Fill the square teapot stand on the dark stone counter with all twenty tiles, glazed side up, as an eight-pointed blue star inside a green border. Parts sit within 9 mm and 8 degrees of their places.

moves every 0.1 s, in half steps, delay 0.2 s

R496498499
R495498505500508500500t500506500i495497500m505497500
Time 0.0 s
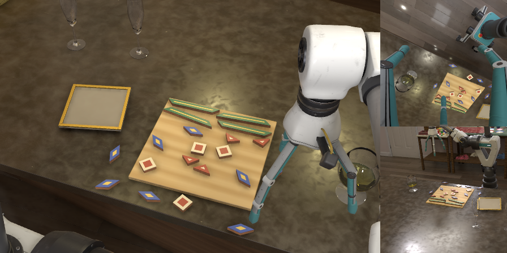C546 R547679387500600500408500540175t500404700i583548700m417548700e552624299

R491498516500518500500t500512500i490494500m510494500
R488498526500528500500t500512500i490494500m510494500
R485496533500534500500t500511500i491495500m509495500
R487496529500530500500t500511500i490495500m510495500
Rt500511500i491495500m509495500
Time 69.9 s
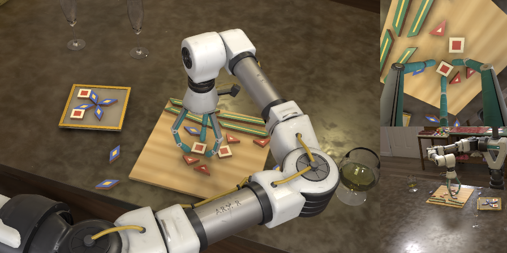C546 R507742468500600500473500404045t500471700i525515700m475514700e551680391

Rt500511500i490494500m510494500
Rt500504499i494497499m506497499
Rt500502499i495497498m506497498
hold
hold
hold
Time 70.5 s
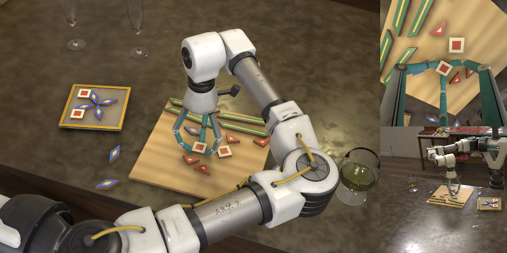C546 R507742468500600500473500404033t500478699i521511699m480510700e551680391

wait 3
R498490498
R498476498
R490464504
R480458514
R460462529500498500500
R437468547500494500500
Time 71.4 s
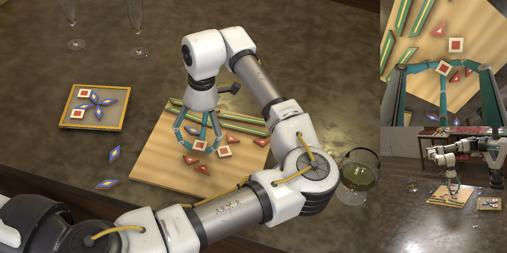C546 R507740468500600500473500404032t500479699i521511699m480510699e551679391

R416478565500492498500
R402486578500490498500
R395494583500490498500
R391496586502490500500
R391498586502492500500
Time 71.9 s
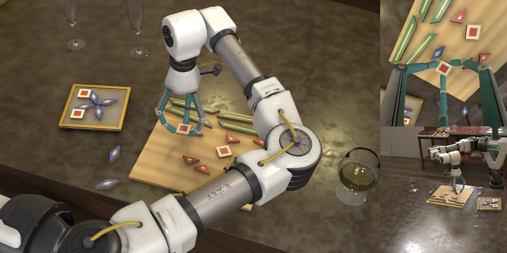C546 R495734478500600500477500403032t500479699i521511699m480510699e543676405

R391496586502492500500
R391498586502492500500
R391498586502490500500
R393498584502490500500
R396500579502490502500
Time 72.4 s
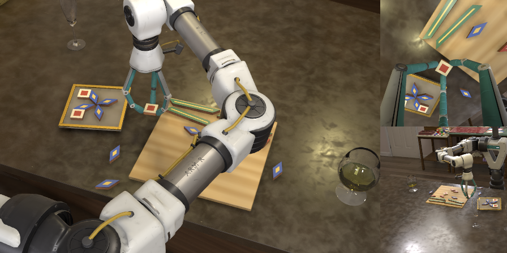C546 R473734496500600499483499401032t500479699i521511699m480510699e524675425

R407504571502492502500
R421508558502492500500
R443512544502492500500
R460516529
R478514516
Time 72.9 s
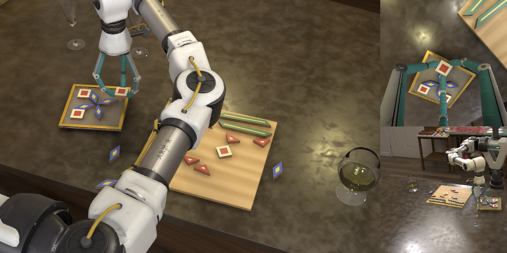C546 R454735512500600499490499401032t500479699i521510699m480510699e502674438

hold
hold
hold
hold
R497504496
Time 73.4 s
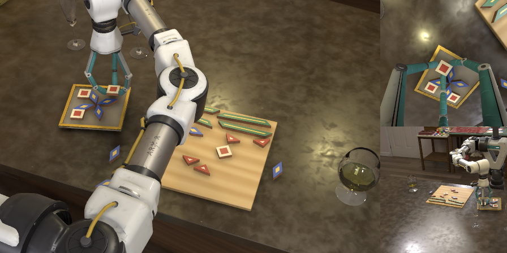C546 R449737516500600500492500400032t500479699i521511699m480510699e496674441

R495510497
R495516497
R496518499
R498516498
R498512498
R497508496
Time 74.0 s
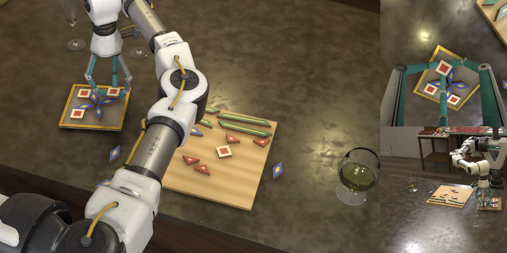C546 R448740516500600500492500400032t500479699i521511699m480510699e496676441

hold
R497500494
hold
hold
hold
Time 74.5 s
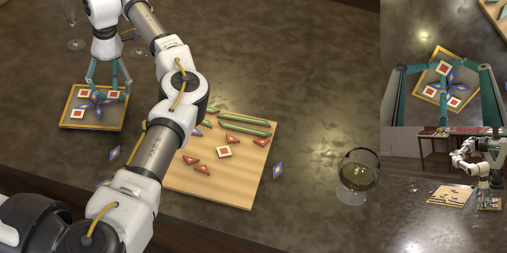C546 R448742516500600500492500400032t500479699i521511699m480510699e497677441

Ri496499499m503499499
Ri499500500m501500500
Rt500499500i501500500m500501500
Rt500498500i501501500m499501500
Rt500497500i502501500m498501500
Rt500497500i502502500m498501500
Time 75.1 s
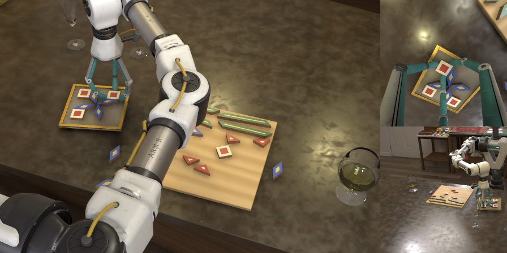C546 R448742515500600500492500400034t500478699i523511700m479511700e497677440

Rt500497500m498501500
Ri500501500m499502500
R498496498
R498486498t500499501i499501500
R500472498
R510462490500508500500
R525460481500518500500
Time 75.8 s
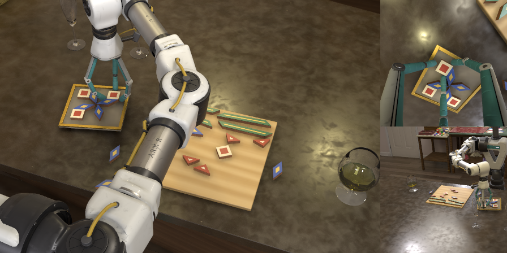C546 R448741515500600500492500400041t500473699i524513700m476513700e497677440

R552468462500530500500
R578476446500540500500
R598484430500546500500
R609490424500548500500
R612496420498546500500
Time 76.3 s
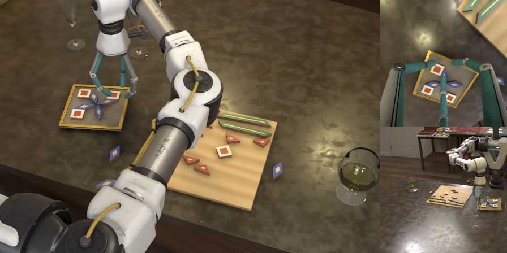C546 R455735511500600500479500402042t500473700i524514700m476513700e505674437

R614498419498546500500
R614498419498546500500
R614498419498548500500
R614498419498548498500
R614498419498548498500
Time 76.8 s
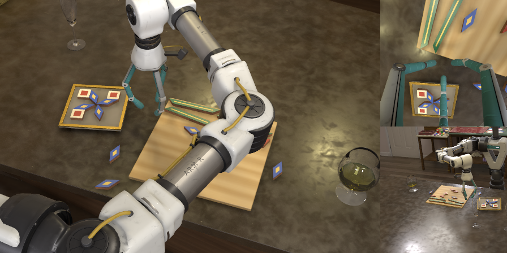C546 R479734495500600501448501415042t500473700i524514700m476513700e528675421

R614496421498548498500e574500402
R614498421498548500500
R611498424500546500500
R603500427500546500500
R588502436500546500500
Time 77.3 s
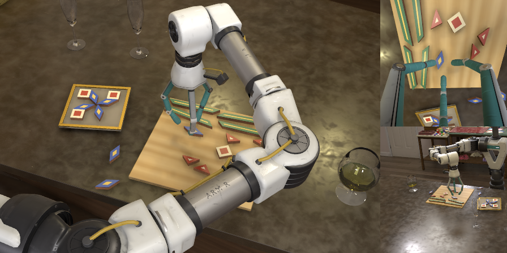C546 R505734477500600500420500440042t500473700i524514700m476513700e548676397

R572506447498546500500
R550510463498542500500
R530512476498534498500
R514510487500522498500
hold
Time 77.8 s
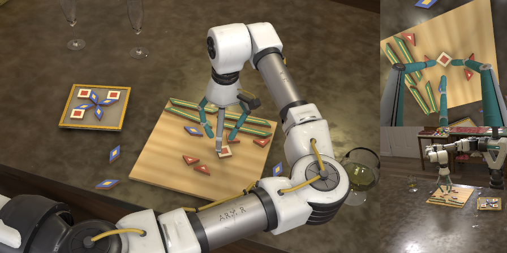C546 R521735466499600500406500466042t500473700i524514700m476513700e554677384

hold
hold
hold
R498506500t500498500i501501500m499501500
R498516500498500500500
R498524500m499501500
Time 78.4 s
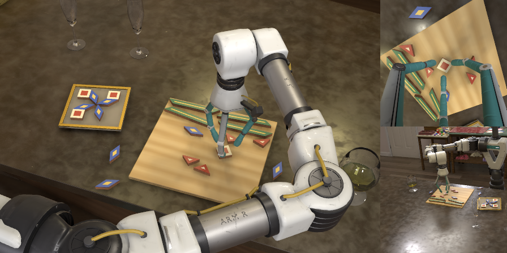C546 R523737465500600500403500475042t500472700i524514700m476514700e554678382

R498524498
R498518498
hold
R498504498
hold
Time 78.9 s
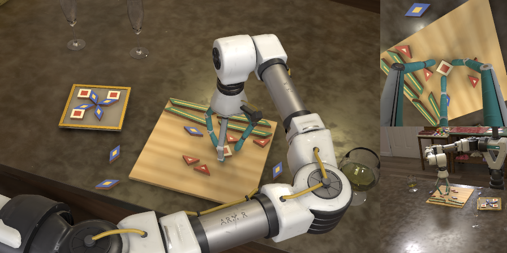C546 R523742465500600499403500475045t500471700i525515700m475514700e554680383

hold
hold
Rt500504500i497498500m503498500
Rt500510500i493495500m508495500
Rt500503499i497498499m503498499
Rt500504498i494497498m506497498
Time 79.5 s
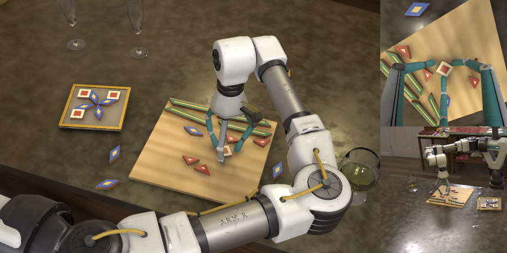C546 R523742465500600499403500475041t500473700i523514700m477513700e554680382

Ri495498498
Rt500505500i493497499m507497499
Rt500503500m507497499
hold
hold
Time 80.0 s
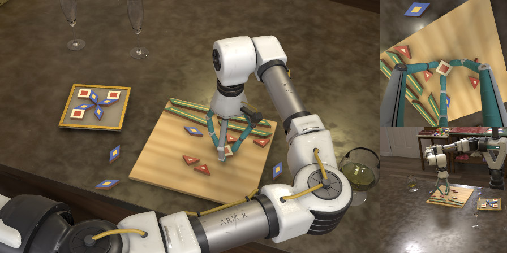C546 R523742465500600499403500475032t500480699i521511699m479511699e554680382

hold
R498496500
R498492500
R498488498
R498480498
R496474499
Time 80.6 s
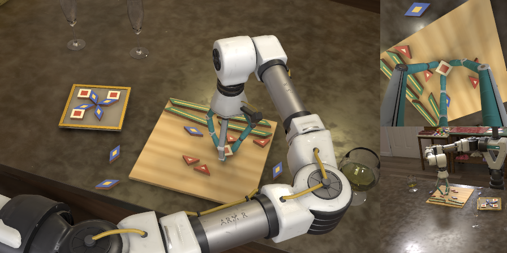C546 R523742465500600499403500475031t500480699i521511699m479510700e554680382

R483466505
R466462512500502500500
R433466524500508500500
R407472535500512500500e472486564
R382484545500514500500e460488584
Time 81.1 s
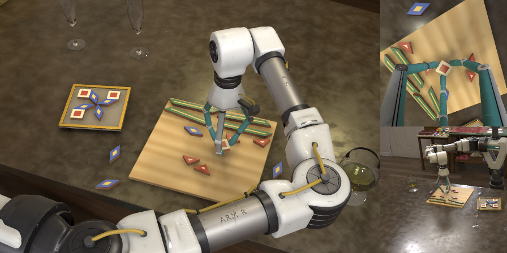C546 R520736466500600500403500476031t500480699i521511699m479510700e554678384

R370490549500516500500
R365496552500516500500
R363496552502516500500i493498498m507499498
R361498553502516500500
R361496551502516500500
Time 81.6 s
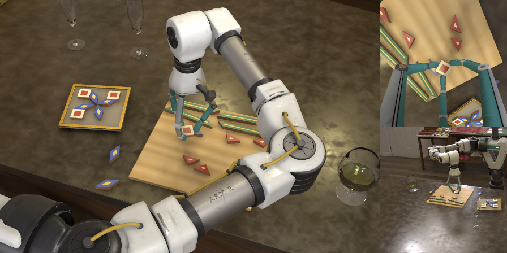C546 R497734475500600499401500486031t500480699i521511699m479510700e546676400

R363498550500516500500
R363498550500516500500
R367500550500516502500
R372502549502516502500
R389506542502516502500
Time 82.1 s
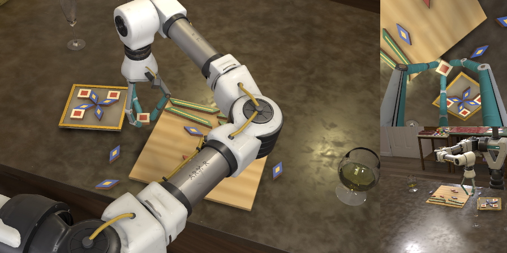C546 R469734486500600499400500497031t500480699i521511699m480511699e530675420

R408510534502514500500
R437514521502512500500
R460516513
hold
R490504502
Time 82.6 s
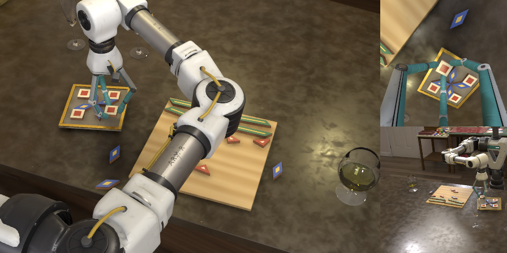C546 R449736494500600500400500508031t500480699i521511699m480511699e513676433

hold
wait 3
R500504498500502500500
R498508498
R498514498
R498516498i492499499
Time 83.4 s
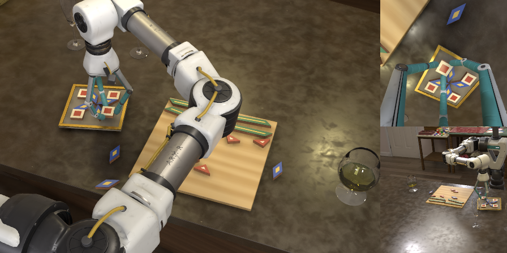C546 R448738495500600500400500509031t500480699i521511699m480511699e512677433

R498516498
R498512498
R498508498
R496502499i493498498
R496500499
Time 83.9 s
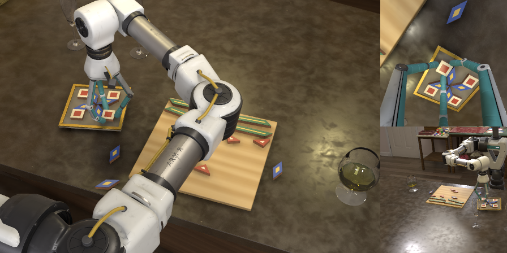C546 R448741495500600500400500509032t500480699i521511700m479511699e512678433

hold
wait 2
Rt500501500i496499499m504499499
Rt500501500i500500501m500500501
Rt500499500i501500500m499501500
Rt500498500i501501500m499501500
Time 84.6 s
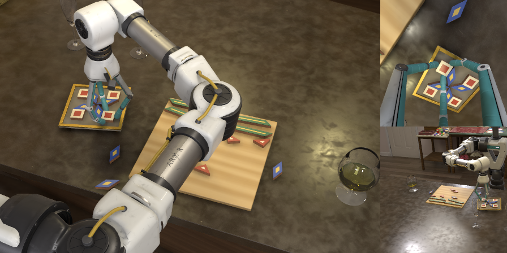C546 R448741495500600500400500509032t500480699i521511700m479511699e512678433

Rt500497500i502501499m498501499
Rt500497500i502502500m498501500
Rt500496500i502502500m498501500
Rt500496500i501501500m499501500
hold
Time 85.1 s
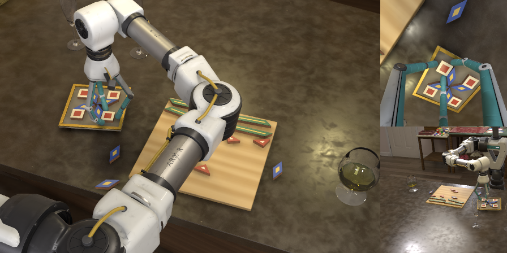C546 R448741495500600500400500509038t500477699i524513700m476513700e512678433

Rt500498501
R498492498
R498480498
R506470501
R521462504
R548466510500494500500
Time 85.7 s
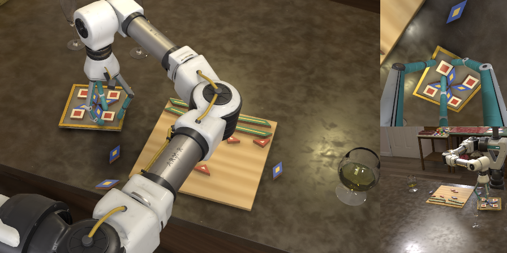C546 R448740495500600500400500509043t500472700i524514700m476513699e512677433

R578472517500488500500
R605480522500484500500
R626488525500482498500
R637494527500482498500
R639498527500480498500
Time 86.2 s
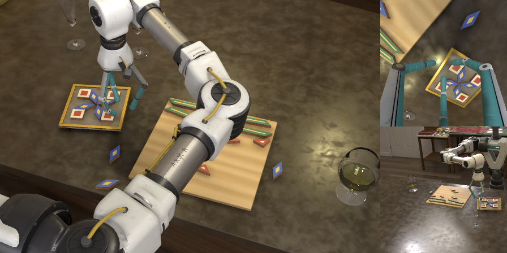C546 R461734498499600500400499503043t500472700i524514700m476513699e519675429

R637498527500480500500
R632500526500480500500
R620502524500480500500
R601504521502480498500
R578508515502484498500
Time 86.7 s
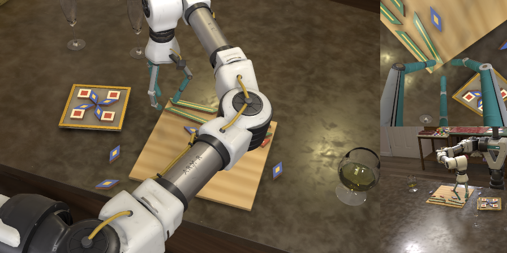C546 R490734503499600500401499489043t500472700i524514700m476513699e527674423

R550510510502488498500
R529510505
hold
hold
hold
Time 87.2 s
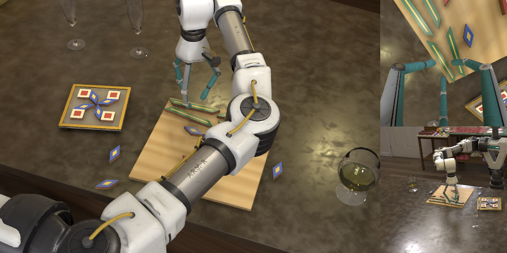C546 R503736506500600500402500480043t500472700i524514700m476513699e529675421

hold
R498508498t500502499i497499499m502499499
R498518500t500507498i491495497m508496498
R498526498t500502500i497499500m502500500
R498524500t500506499i493496498m507496498
R498518498t500498501i503502501m498501501
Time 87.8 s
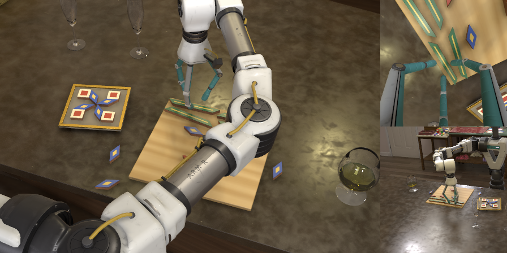C546 R504738506500600500402500480036t500475699i521512699m478512699e529676421

R498510498m498501501
R498506498i505503502
hold
hold
hold
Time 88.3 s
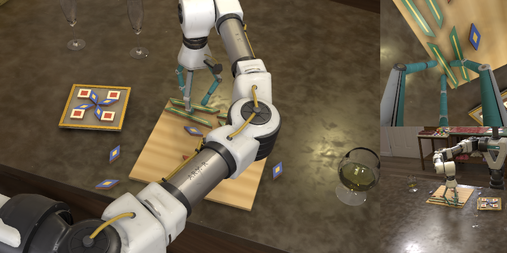C546 R504742507500600500402500480036t500476699i521512699m479512699e529678421

Rt500502500i497498500m502499500
Rt500505500i495497500m504498500
hold
Rt500505500i495497500m504498500
Rt500505500i495497500m504498500
Rt500501500i499499499m500500501
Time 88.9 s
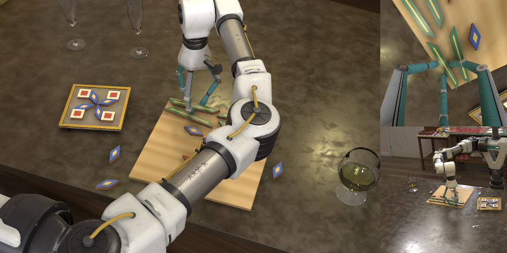C546 R504742506500600500402500480027t500480699i518510700m483510699e529678421

Rt500503499i494496498m505497499
hold
Rt500504499i493496498m505497498
hold
R498496498m504499499
R498492498
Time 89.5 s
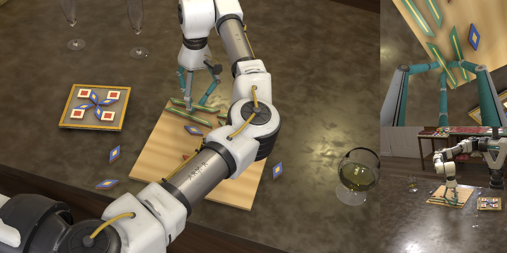C546 R504742507500600500402500480021t500483699i515509699m485508699e529678421

R498486498
R498480498
R494472499
R482466501
R465462506500498500500
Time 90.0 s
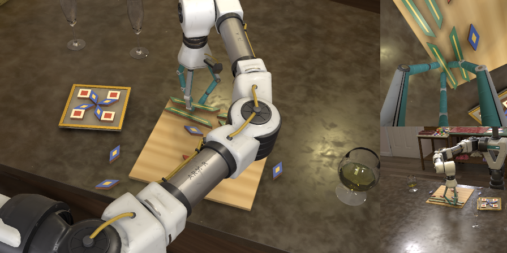C546 R504741507500600500402500480021t500484699i515509699m485508699e529677421

R434466516500494500500
R405472525500490500500
R380484531500488498500i495495498m504500499
R368490533500486498500
R362494534500486500500
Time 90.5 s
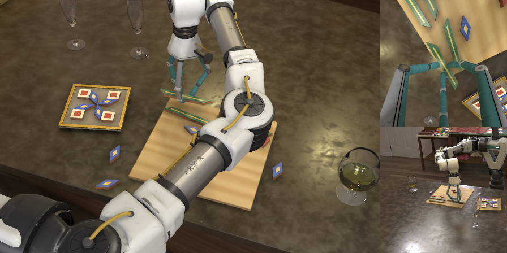C546 R493734509500600500403500476021t500484699i515509699m485508699e522674427

R362496534500486500500i494497498m504498498
R360496534500488500500
R362498534502488500500
R366498533502488500500
R373502530502486500500
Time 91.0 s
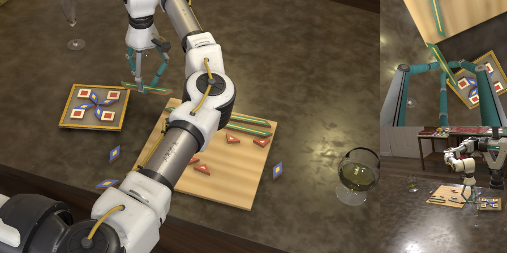C546 R466734517500600499406500467021t500484699i515509699m486507699e502672438

R389504527502486500500
R406508522500488500500
R436512515500490502500
R459514507
R480512501
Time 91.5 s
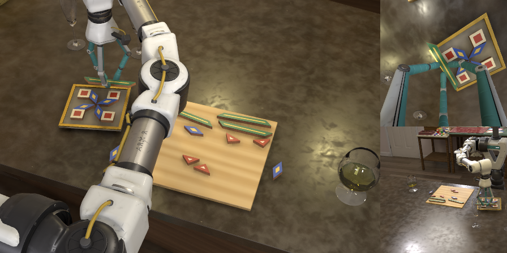C546 R442735523500600500409500459021t500484699i515509699m486507699e482672444

R490504500502498500500
R496500499
hold
hold
hold
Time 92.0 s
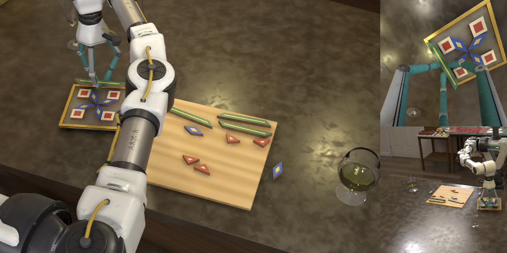C546 R439737524500600500410500457021t500484699i515509699m486507699e481673445

Ri494496498m504500499
hold
R497502496499500496500
R497506496499498494500
R495512497499498494500
R496512499
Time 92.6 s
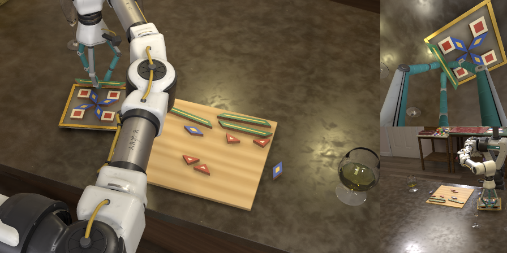C546 R439737524501600500410501457021t500484699i516509699m486508699e480673445

R498512498
R498508498
R497504496
R497502494
hold
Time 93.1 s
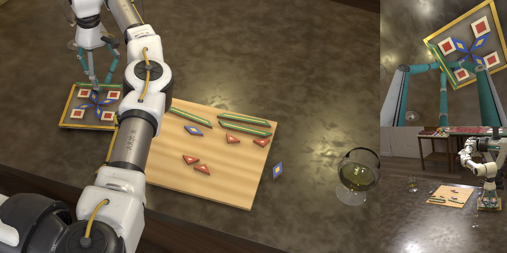C546 R439740524503600500410502456021t500484699i516509699m486508699e479674445

hold
hold
R498500498
hold
hold
hold
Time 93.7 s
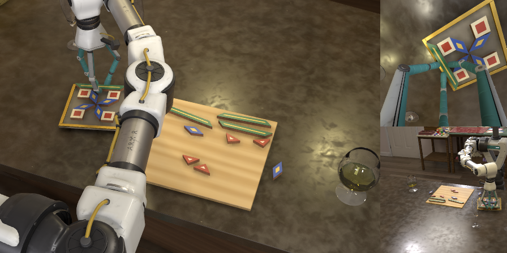C546 R439741524503600500410502456021t500484699i516509699m486508699e480674445

hold
Rt500502500i497498499m502500500
Rt500499500i500500501m500500501
Ri501500500m499500500
Rt500498500i501501500m499501500
Rt500498500i501501499m498502499
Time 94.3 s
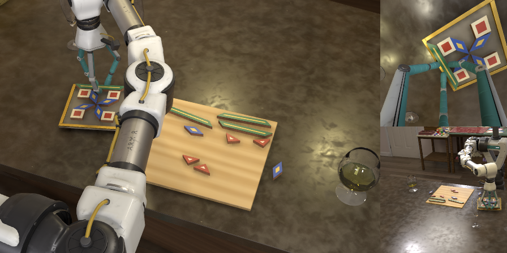C546 R439741524503600500410502456022t500483699i516509700m485508699e480675445

Rt500498500i502501500m498502500
Rt500498500
Rt500498500m498501501
R498494498
R497484496t500499500
R505474493
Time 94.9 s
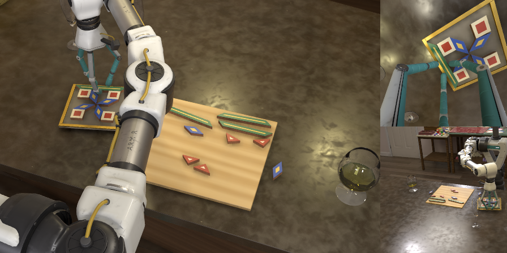C546 R439741524503600500410502456028t500480699i519510700m483510699e480674445

R518466487500496500500
R545466476500490500500
R573472465500480500500
R597480453498472500500
R616488443498468500500
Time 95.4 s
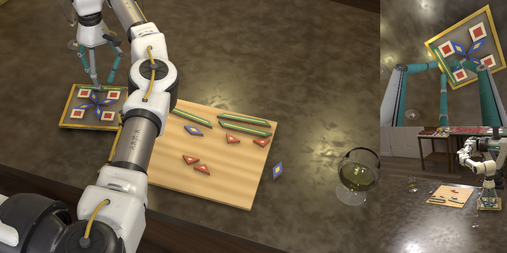C546 R441736522503600500411502454030t500479699i519510700m482510700e484672444

R623494438498466502500
R627498435498466502500
R627498437498466502500
R625498438498466500500
R623498438498466500500
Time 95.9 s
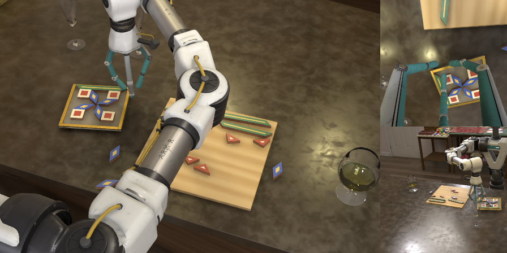C546 R464734511502600500423502436030t500479699i519510700m482510700e509673435

R618500441498466500500
R608502447498466502500
R591504454498466502500
R569508464500470500500
R547510476500478500500
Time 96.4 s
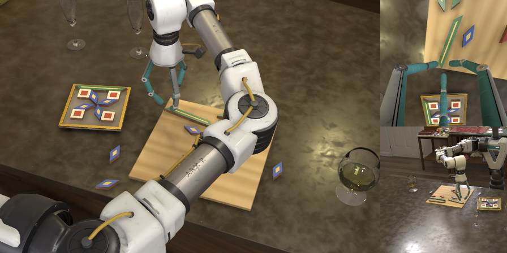C546 R490734499501600500441501420030t500479699i519510700m482510700e529674420

R526510485
hold
R502502498
hold
hold
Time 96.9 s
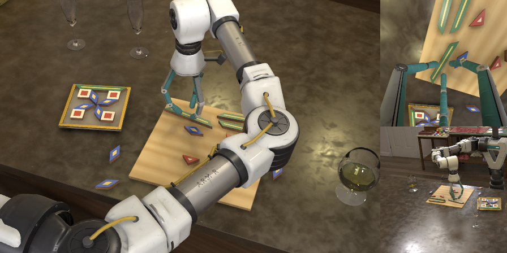C546 R500737494500600500453500412030t500479699i519510700m482510700e536676413

R496508501t500497500i503502499m497502500
R496518501
R496524501t500497500
R496524499
R498518498
